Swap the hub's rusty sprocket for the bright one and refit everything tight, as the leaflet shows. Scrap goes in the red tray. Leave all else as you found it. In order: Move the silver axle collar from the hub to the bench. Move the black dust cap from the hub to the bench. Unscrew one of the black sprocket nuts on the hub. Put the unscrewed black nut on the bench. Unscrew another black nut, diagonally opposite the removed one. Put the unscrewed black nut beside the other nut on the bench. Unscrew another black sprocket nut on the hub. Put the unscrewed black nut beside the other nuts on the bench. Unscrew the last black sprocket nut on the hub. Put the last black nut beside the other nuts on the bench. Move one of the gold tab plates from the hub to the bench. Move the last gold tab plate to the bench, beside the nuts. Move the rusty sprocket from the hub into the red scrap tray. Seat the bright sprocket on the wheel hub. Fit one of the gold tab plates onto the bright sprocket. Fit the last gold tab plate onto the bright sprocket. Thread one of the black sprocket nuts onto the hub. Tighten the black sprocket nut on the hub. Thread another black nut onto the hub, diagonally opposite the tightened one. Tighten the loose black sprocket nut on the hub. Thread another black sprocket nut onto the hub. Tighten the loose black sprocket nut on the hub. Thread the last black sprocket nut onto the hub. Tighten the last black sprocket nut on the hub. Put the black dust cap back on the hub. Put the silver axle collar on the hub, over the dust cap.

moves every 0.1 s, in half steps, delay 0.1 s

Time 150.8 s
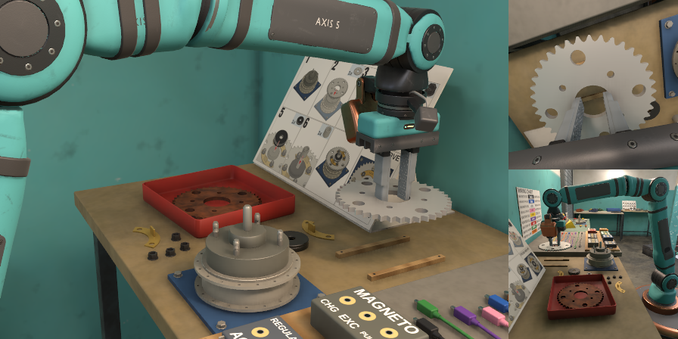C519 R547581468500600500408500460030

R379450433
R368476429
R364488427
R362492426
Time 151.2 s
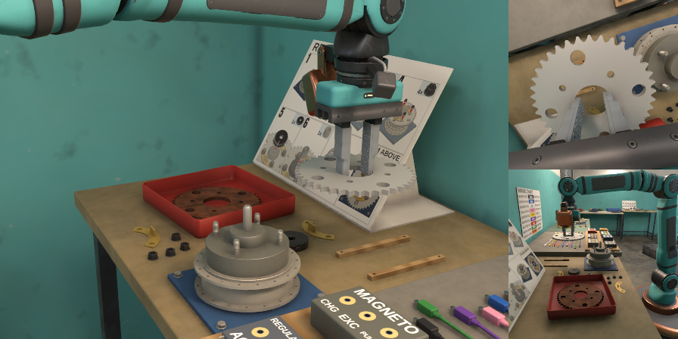C519 R527573457500600500408500460030

R363494424
R367496426
R377504433
R412524452
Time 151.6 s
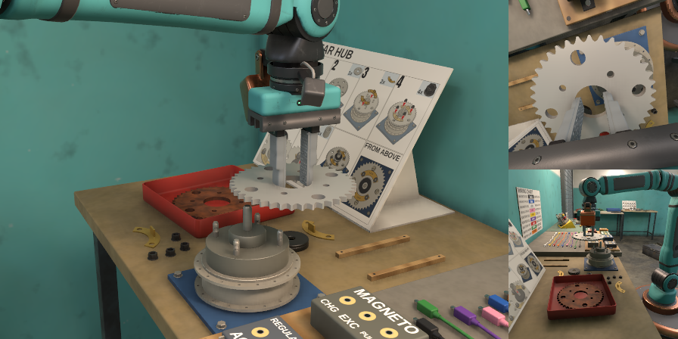C519 R505573445500600500408500460030

R450546474
R483556490
R495554496
R497538497
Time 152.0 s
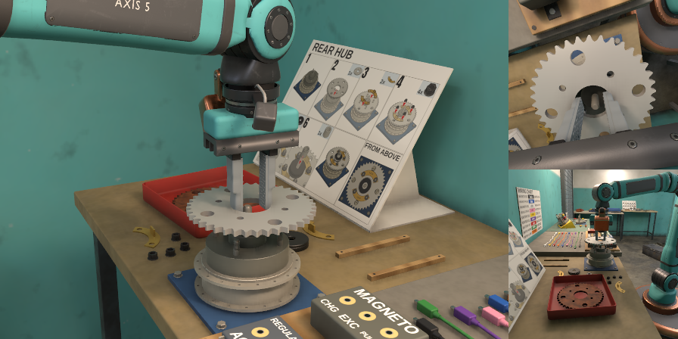C519 R496581441500600500408500460030

R499524497
R498510499
R498504499500500500490
hold
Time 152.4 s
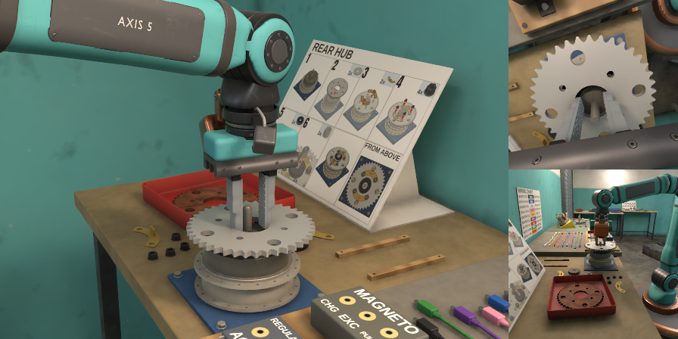C519 R496585441500600500408500460030

hold
R499500497
hold
hold
R498478499
